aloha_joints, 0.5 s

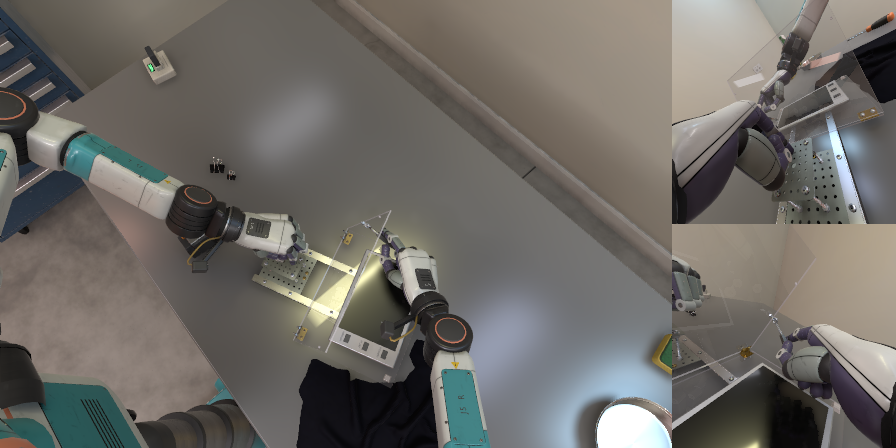R joints 74 39 -106 82 -9 17 110, 544 -20 47, -10 57 -82, 70 63 35, 0, tips 33 78 94, 29 110 116, 5 29 74, -8 26 68, -19 29 65. L joints 66 66 -100 126 18 -20 56, 411 99 71, 17 -30 -94, -66 67 -34, 0, tips 21 -44 80, 19 -43 116, 6 -36 87, -9 -31 78, -20 -32 71. Torso joints 495. Camera 362 -181 886, 18 32 -93, 76 -64 -8
[1.150, 1.145, -1.744, 2.194, 0.315, -0.341, 0.970, 0.00, 0.021, -0.044, 0.080, 0.019, -0.043, 0.116, 0.006, -0.036, 0.087, -0.009, -0.031, 0.078, -0.020, -0.032, 0.071, 1.284, 0.679, -1.852, 1.437, -0.166, 0.302, 1.920, 0.00, 0.033, 0.078, 0.094, 0.029, 0.110, 0.116, 0.005, 0.029, 0.074, -0.008, 0.026, 0.068, -0.019, 0.029, 0.065, 0.495]

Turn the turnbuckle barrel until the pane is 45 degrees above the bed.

[1.131, 1.141, -1.744, 2.181, 0.302, -0.340, 0.973, 0.00, 0.021, -0.045, 0.080, 0.020, -0.038, 0.114, 0.007, -0.037, 0.087, -0.009, -0.031, 0.078, -0.019, -0.032, 0.072, 1.279, 0.743, -1.856, 1.533, -0.172, 0.263, 1.903, 0.00, 0.033, 0.078, 0.094, 0.029, 0.110, 0.116, 0.005, 0.029, 0.074, -0.009, 0.026, 0.069, -0.019, 0.029, 0.064, 0.494]
